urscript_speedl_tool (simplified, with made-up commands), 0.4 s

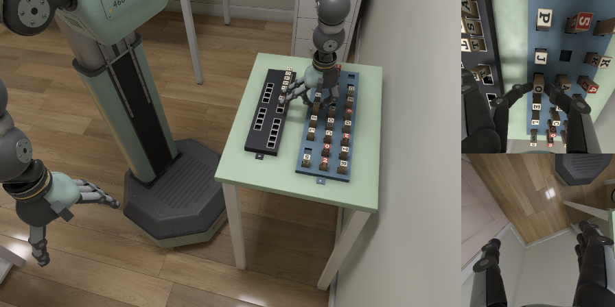R -326 571 264, 0 100 0, 60 0 80, 126, tips 0 -75 145, 23 74 147, 0 74 147, -23 74 147. L 202 757 720, 0 100 0, 96 0 -27, 15, tips 0 18 145, 23 -102 130, 0 -15 146, -23 -101 131. Base. Camera 803, -6 81 59, 100 7 0

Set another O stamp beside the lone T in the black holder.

right: speedl(in_tool([0.000, 0.000, 0.000, 0.00, 0.00, 0.00]), a=5)
right: rq_move(0)
right: set_thumb([0.000, 0.000, 0.000])
right: set_index([0.000, 0.000, 0.000])
right: set_middle([0.000, 0.000, 0.000])
right: set_ring([0.000, 0.000, 0.000])
left: speedl(in_tool([-0.003, -0.051, -0.131, 0.00, 0.00, 0.00]), a=5)
left: rq_move(255)
left: set_thumb([0.000, -0.015, -0.005])
left: set_index([0.000, 0.024, 0.019])
left: set_middle([0.000, 0.022, -0.009])
left: set_ring([0.000, 0.027, 0.023])
set_base([0.000, 0.000, 0.000])
